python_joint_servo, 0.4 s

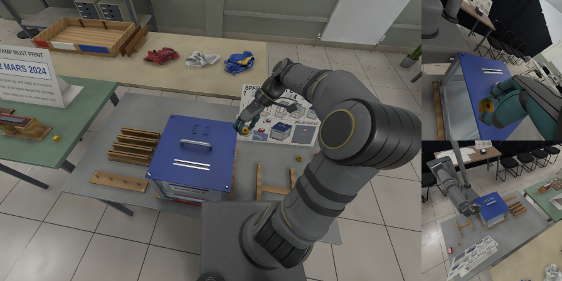R joints 41 19 38 102 21 82 -123, 390 35 323, -2 0 -100, -40 92 1, 21, tips 13 23 104, 18 58 105, 3 56 105. Torso joints 579. Base. Head 0 56. Camera 11 158 819, 56 0 -83, 0 -100 0
arm.servo_j([0.721, 0.323, 0.667, 1.787, 0.374, 1.434, -2.141])
arm.gripper.move(0.021)
arm.move_thumb(0.013, 0.023, 0.104)
arm.move_index(0.018, 0.058, 0.105)
arm.move_middle(0.003, 0.056, 0.105)
torso.move(0.579)
base.move(0.000, 0.000, 0.000)
head.move(-0.001, 0.978)

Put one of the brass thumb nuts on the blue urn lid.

arm.servo_j([0.529, 0.623, 0.621, 1.442, 0.271, 1.385, -1.936])
arm.gripper.move(0.006)
arm.move_thumb(0.015, 0.040, 0.099)
arm.move_index(0.017, 0.047, 0.102)
arm.move_middle(0.003, 0.050, 0.103)
